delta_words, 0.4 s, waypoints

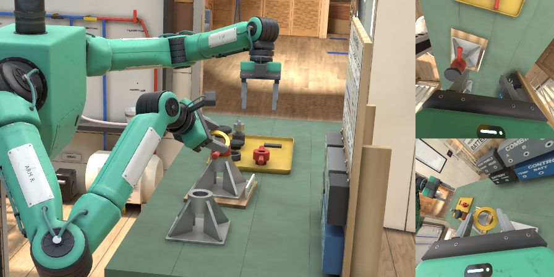R 37 443 1536, 62 46 63, 34 56 -75, 56. L 157 445 1873, -1 97 -22, 99 -2 -12, 72. Camera 1559, 1 28 96, 100 -3 0

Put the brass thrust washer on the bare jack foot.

R left 50 down 63 near 21 tipnear 19 ccw 18 tipright 11 close 11 L right 14 down 61 away 104 tipaway 28 cw 3 tipright 5
